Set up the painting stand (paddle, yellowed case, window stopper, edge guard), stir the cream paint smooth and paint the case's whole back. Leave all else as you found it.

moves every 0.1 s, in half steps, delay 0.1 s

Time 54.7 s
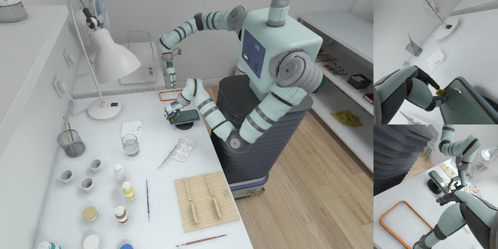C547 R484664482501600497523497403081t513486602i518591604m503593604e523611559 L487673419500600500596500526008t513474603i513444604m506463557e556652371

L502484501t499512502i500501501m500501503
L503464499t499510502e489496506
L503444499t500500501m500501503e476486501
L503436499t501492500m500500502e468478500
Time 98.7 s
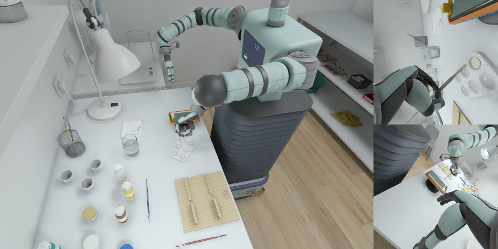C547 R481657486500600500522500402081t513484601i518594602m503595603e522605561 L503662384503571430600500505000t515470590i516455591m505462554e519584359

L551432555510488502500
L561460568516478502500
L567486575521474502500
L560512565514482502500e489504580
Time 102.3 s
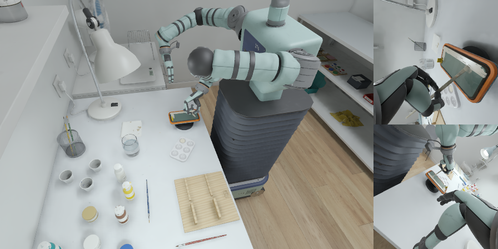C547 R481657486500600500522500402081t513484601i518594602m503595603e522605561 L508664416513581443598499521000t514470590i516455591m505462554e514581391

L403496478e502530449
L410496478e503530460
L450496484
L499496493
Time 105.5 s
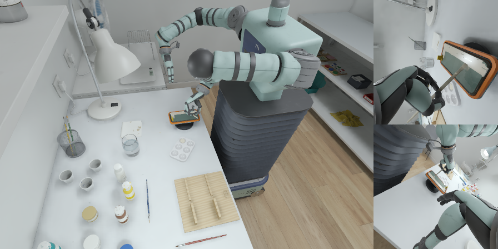C547 R481657486500600500522500402081t513484601i518594602m503595603e522605561 L509664414513581443598500521000t515470590i517456591m505462554e514581389

L408496477e503530450
L415496480e505528461
L447496487e504520480
hold
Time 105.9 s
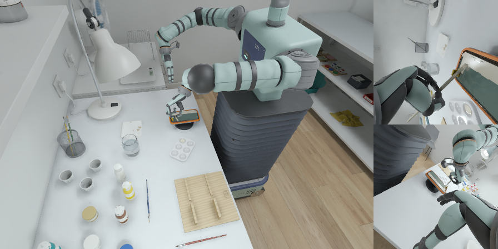C547 R481657486500600500522500402081t513484601i518594602m503595603e522605561 L490664410513581443598499521000t515470590i517456591m505462554e515587378

hold
hold
hold
L500470506
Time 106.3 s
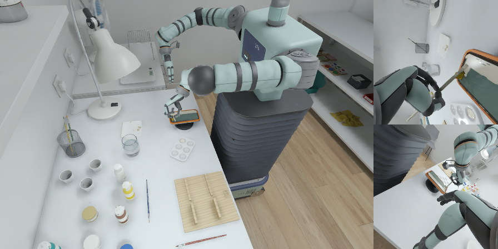C547 R481657486500600500522500402081t513484601i518594602m503595603e522605561 L489664410512581443598500521000t515470590i517456591m505462554e515588377

L500444511
L510438487496504500500
L523448455492508499500
L536470424488512497500e513472441
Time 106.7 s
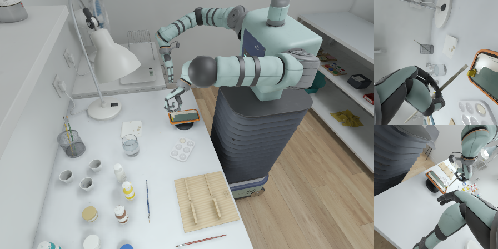C547 R481657486500600500522500402081t513484601i518594602m503595603e522605561 L490654408511580441598500518000t515470590i517456591m505462554e515580376

L541490405484516498500e518488423
L540506408484518498500
L536518424486516498500
L526534448490508498500
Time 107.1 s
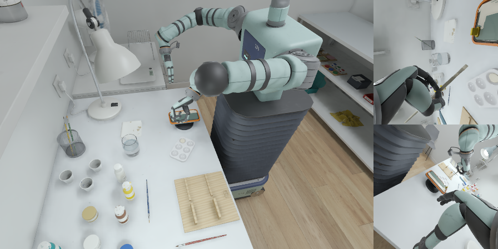C547 R481657486500600500522500402081t513484601i518594602m503595603e522605561 L498653389504573432600500505000t515470590i517456591m505462554e519576362

L514546471
L507556488
L503558497
L503536499
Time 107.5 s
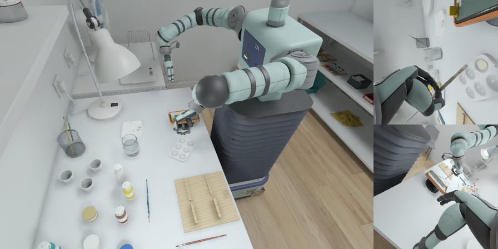C547 R481657486500600500522500402081t513484601i518594602m503595603e522605561 L500664384503571429600499504000t515470590i517456591m505462554e520583357

L503510499
hold
hold
hold
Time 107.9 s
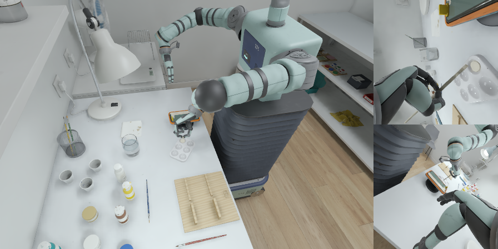C547 R481657486500600500522500402081t513484601i518594602m503595603e522605561 L500667384503571429600500504000t515470590i517456591m505462554e520587358

L502510496
L500522494
L501526492
L501522492
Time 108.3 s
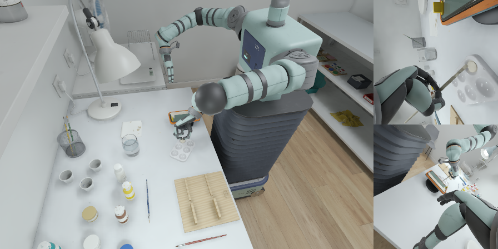C547 R481657486500600500522500402081t513484601i518594602m503595603e522605561 L500671383503571429600500504000t515470590i517456591m505462554e520590358

L503516493
L504510491
L503504493
L503496493
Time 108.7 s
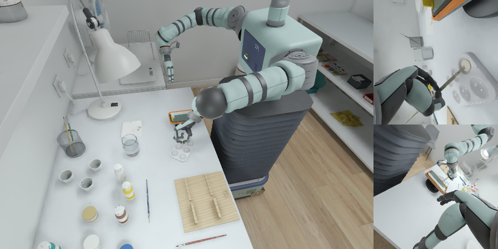C547 R481657486500600500522500402081t513484601i518594602m503595603e522605561 L500674381503571429600500504000t515470590i517456591m505462554e521593357

L503478497
L504454506
L516426519
L530406532
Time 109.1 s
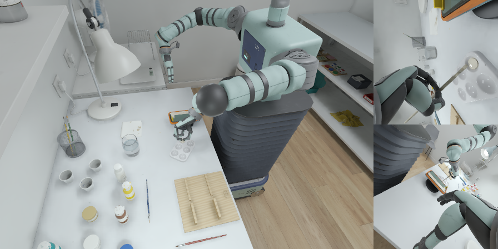C547 R481657486500600500522500402081t513484601i518594602m503595603e522605561 L501668382503571430600500504000t515470590i517456591m505462554e521589356

L542412545504496502500
L553432556510488502500
L563460567516478502500
L569488574521474502500e485476589
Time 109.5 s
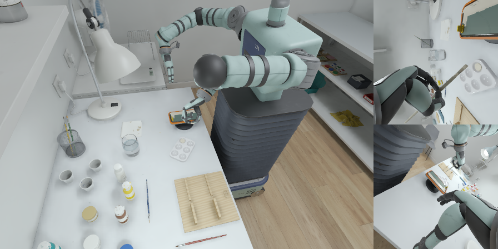C547 R481657486500600500522500402081t513484601i518594602m503595603e522605561 L510651393505575434600501509000t515470590i517456591m505462554e518573365

L562512564515482500500e489500586
L549528550509490499500e492504583
L528520527e498502558
Le500504515
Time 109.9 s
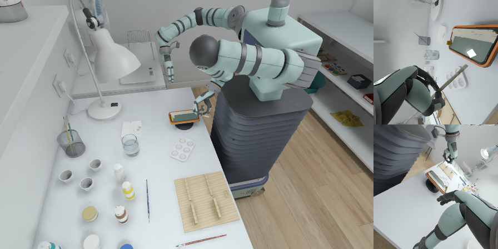C547 R481657486500600500522500402081t513484601i518594602m503595603e522605561 L522655406512581442598500520000t515470590i517456591m505462554e515570385

L504498500
hold
L501500503
L496506524
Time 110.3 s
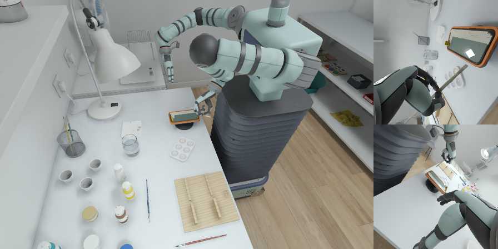C547 R481657486500600500522500402081t513484601i518594602m503595603e522605561 L523655407512581443598500521000t515470590i517456591m505462554e515570388

L494512547
L493516555
L492518551e500528537
L500526522e498534514
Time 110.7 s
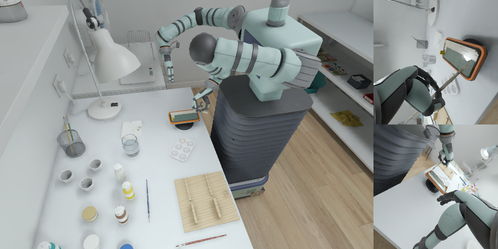C547 R481657486500600500522500402081t513484601i518594602m503595603e522605561 L521659417512581442598500521000t515470590i517456591m505462554e515572396

L499530487e496534488
L463518474e494526456
L426504476e493524437
L410498478500500500500e496524431
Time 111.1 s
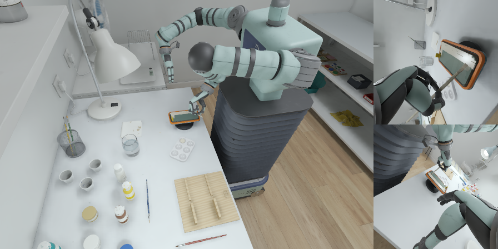C547 R481657486500600500522500402081t513484601i518594602m503595603e522605561 L515664415512581443598500521000t515470590i517456591m505462554e515579394

L405498478e499526439
L406496477e502526447
L414496478e504526458
L449496483e504518476
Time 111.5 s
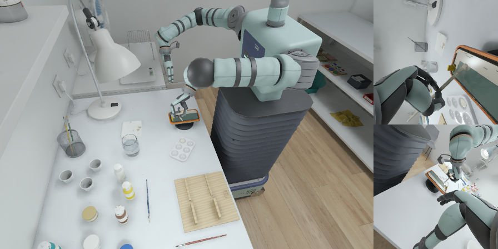C547 R481657486500600500522500402081t513484601i518594602m503595603e522605561 L494664411513581442598499521000t515470590i517456591m505462554e514584381

L492496493
L543496507
L579496517
L596496520
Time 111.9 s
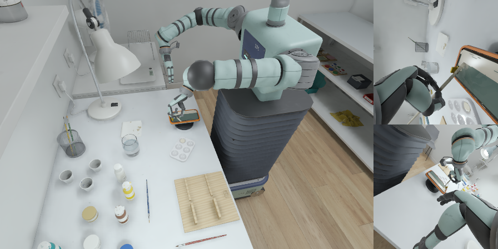C547 R481657486500600500522500402081t513484601i518594602m503595603e522605561 L495664410512581443598500521000t515470590i517456591m505462554e515585379

L600496519e498482551
L598498520e501486561
L592498518e504488564
L559496509
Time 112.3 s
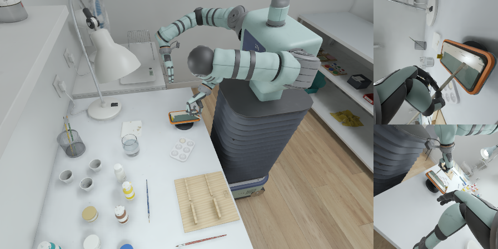C547 R481657486500600500522500402081t513484601i518594602m503595603e522605561 L516664415511581443598500520000t515470590i517456591m505462554e514580391

L516496498
L464498487
L424498480e495518438
L408498477e498524432
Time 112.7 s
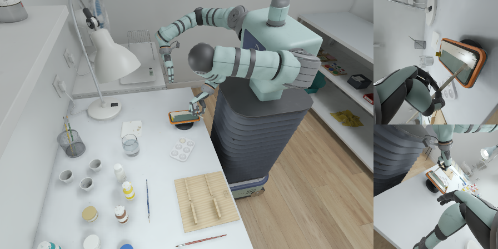C547 R481657486500600500522500402081t513484601i518594602m503595603e522605561 L515664415512581443598500521000t515470590i517456591m505462554e515579393

L408498477e501526440
L407496479e503528450
L413496480e503528460
L448496485e504518476
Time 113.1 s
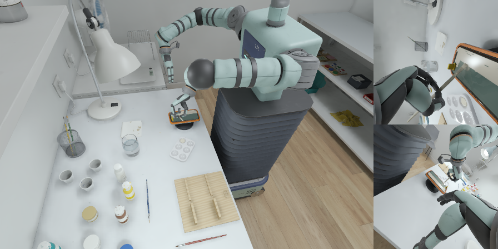C547 R481657486500600500522500402081t513484601i518594602m503595603e522605561 L494664410513581442598499521000t515470590i517456591m505462554e515584380

L492498493
L541496506
L580498515
L596496520
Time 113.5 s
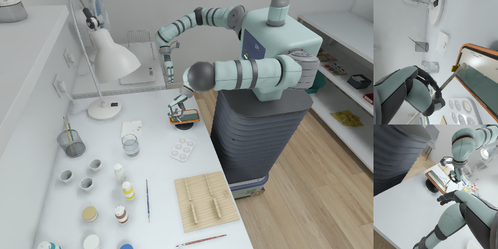C547 R481657486500600500522500402081t513484601i518594602m503595603e522605561 L496664410512581443598500521000t515470590i517456591m505462554e515585378

L599496521e497482555
L599498521e500486563
L592498518e503486566
L557496508e503492540
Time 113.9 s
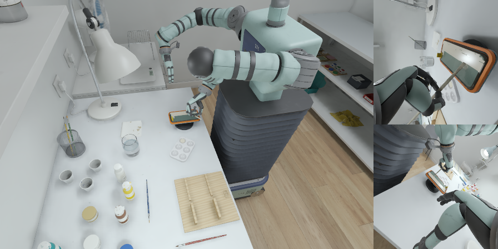C547 R481657486500600500522500402081t513484601i518594602m503595603e522605561 L517664414512581443598500520000t515470590i517456591m505462554e514580390

L516498498e500502504
L464498487e497508464
L423498482e497516438
L410498478e499524435
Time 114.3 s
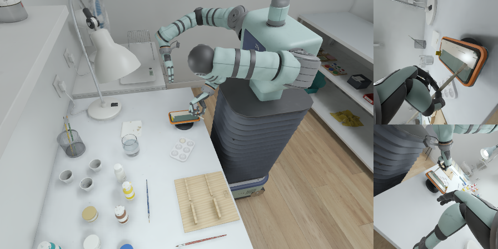C547 R481657486500600500522500402081t513484601i518594602m503595603e522605561 L515664414512581443598500521000t515470590i517456591m505462554e514579392

L406496477e502526438
L405496478e504528448
L413496480e505528461
L448498485e504520476
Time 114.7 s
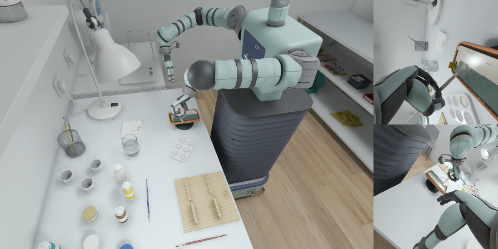C547 R481657486500600500522500402081t513484601i518594602m503595603e522605561 L494664409513581442598499521000t515470590i517456591m505462554e515584379

L490498492t502496498i500503498
L541496506
L580496515
L598496520
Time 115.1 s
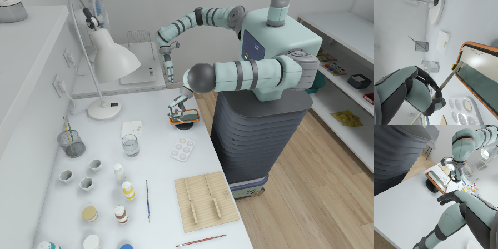C547 R481657486500600500522500402081t513484601i518594602m503595603e522605561 L496664409512581443598500521000t516470590i516456591m505462554e515585377

L599496521e497482555
L598498520e499488560
L590498517e502488564
L559496509
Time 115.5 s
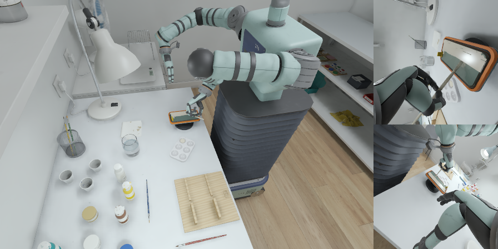C547 R481657486500600500522500402081t513484601i518594602m503595603e522605561 L517664413512581443598500520000t517470590i516456591m505462554e514581388

L516498498
L466498488t499496499i500503499
L425498482e497518438
L408498477e499524428
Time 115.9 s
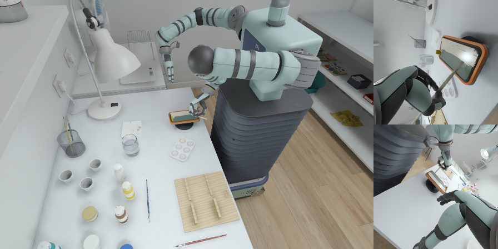C547 R481657486500600500522500402081t513484601i518594602m503595603e522605561 L515664413512581443598500521000t516470591i516456591m505462554e514580391

L406498477e503528441
L408496477e505528446
L413496480e506528459
L447496487e505520478
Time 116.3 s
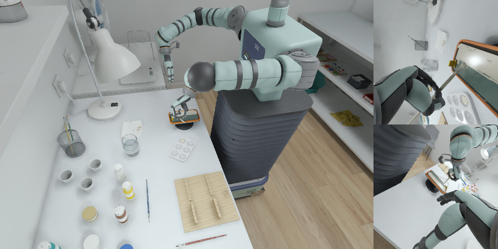C547 R481657486500600500522500402081t513484601i518594602m503595603e522605561 L494664408513581442598499521000t515470591i516455592m505462554e515585377

hold
L501498498
hold
hold
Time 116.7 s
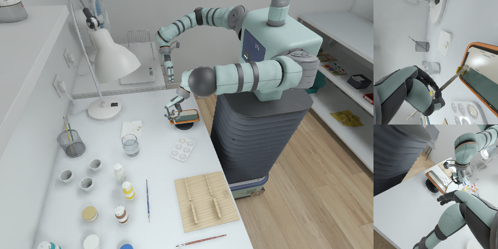C547 R481657486500600500522500402081t513484601i518594602m503595603e522605561 L490664407513581442598500521000t515470591i516455592m505462554e515587374

hold
hold
hold
L504496502
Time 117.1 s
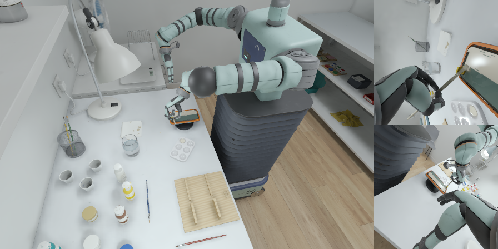C547 R481657486500600500522500402081t513484601i518594602m503595603e522605561 L490664407512581443598500521000t515470591i516455592m505462554e515587374

hold
hold
hold
L501472503
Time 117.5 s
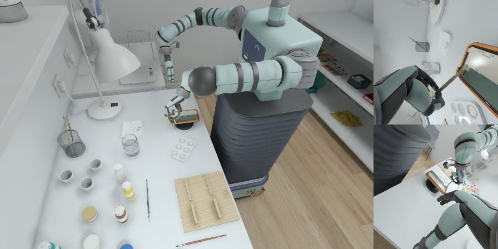C547 R481657486500600500522500402081t513484601i518594602m503595603e522605561 L490664407512581443598500521000t515470591i516455592m505462554e515587375

L504446502
L518438471494506500500
L533448436487512499500
L539478421481520499500e515480443
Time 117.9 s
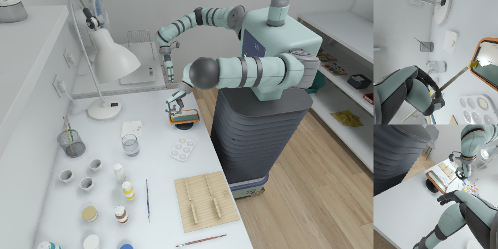C547 R481657486500600500522500402081t513484601i518594602m503595603e522605561 L492654403510579440598500517000t515470591i516455592m505462554e516579372

L536510422477524497500
L527534440484516498500
L519548458
L517556470498502499500
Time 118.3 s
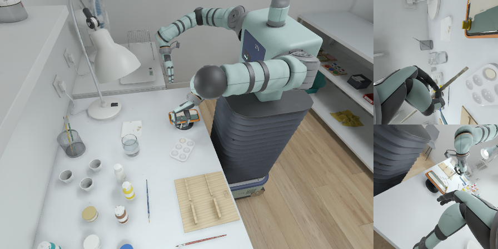C547 R481657486500600500522500402081t513484601i518594602m503595603e522605561 L498657388502571430600500504000t515470591i516455592m505462554e519578362

L514556476
L509534484
hold
L503498499
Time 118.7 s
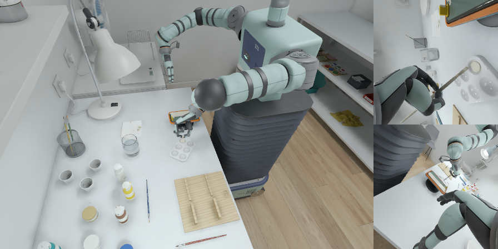C547 R481657486500600500522500402081t513484601i518594602m503595603e522605561 L500667384502571429600500503000t515470591i516455592m505462554e519587359

hold
L503500499
L503516499
L502530496
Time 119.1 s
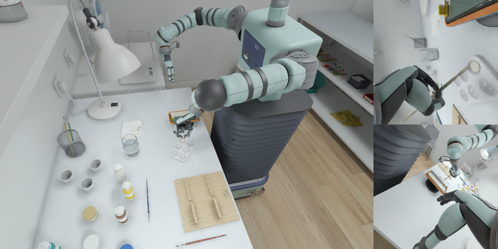C547 R481657486500600500522500402081t513484601i518594602m503595603e522605561 L500668384502571429600500503000t515470591i516455592m505462554e520587359

L500526494
L502518490
L502508490
L503496493
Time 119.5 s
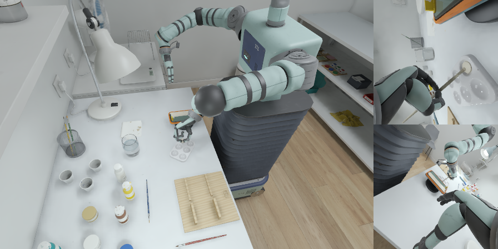C547 R481657486500600500522500402081t513484601i518594602m503595603e522605561 L500674382502571429600500503000t515470591i516455592m505462554e520592359

L503476499
L506456507
L517430518i501504497
L529410529500498500500
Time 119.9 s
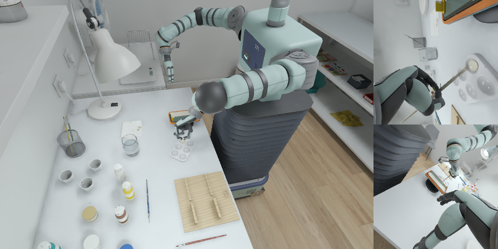C547 R481657486500600500522500402081t513484601i518594602m503595603e522605561 L501667383502571430600500503000t515470591i516455592m505462554e520588358

L543414543504492500500
L555434555511486500500
L564462565516480502500
L568488571521476502500e487476583
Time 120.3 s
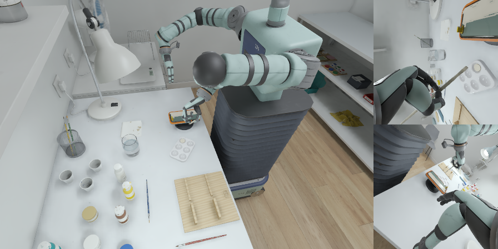C547 R481657486500600500522500402081t513484601i518594602m503595603e522605561 L511651394506575434600501510000t515470591i516455592m505462554e518572367

L562512564515480500500e489498584
L549526548506490500500e493504586
L529520525e497504555
L510506506e499502517
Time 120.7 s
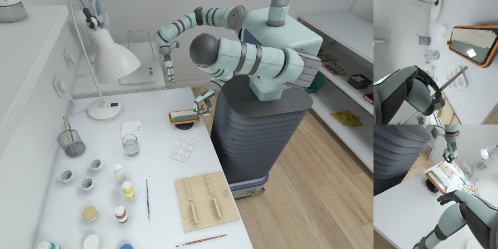C547 R481657486500600500522500402081t513484601i518594602m503595603e522605561 L522655407512581442598501520000t515470591i516455592m505462554e516569387

hold
hold
L494514541
L487532575
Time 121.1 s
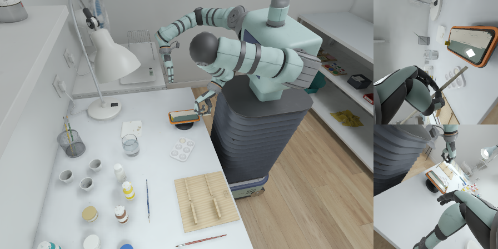C547 R481657486500600500522500402081t513484601i518594602m503595603e522605561 L522656408512581442598500521000t515470591i516455592m505462554e515569389

L494536545e497546529
L496532498e493542484
L464520477e492528451
L426506474
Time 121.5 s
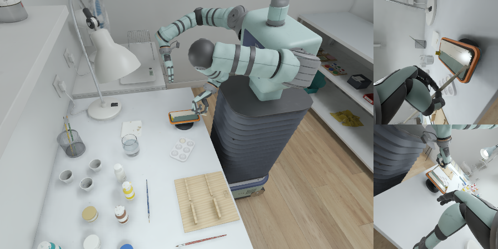C547 R481657487500600500522500402081t513484601i518594602m503595603e522605561 L519664415512580442598500521000t515470591i516455592m505462554e515577396

L408500476502500501500
L405498478
L406496481e503528445
L413496480
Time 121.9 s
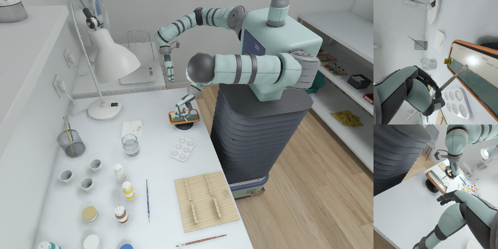C547 R481657486500600500522500402081t513484601i518594602m503595603e522605561 L499664410513581443598499522000t515470591i516455592m505462554e514581383

L447496482
L490496492
L541496506
L580496515
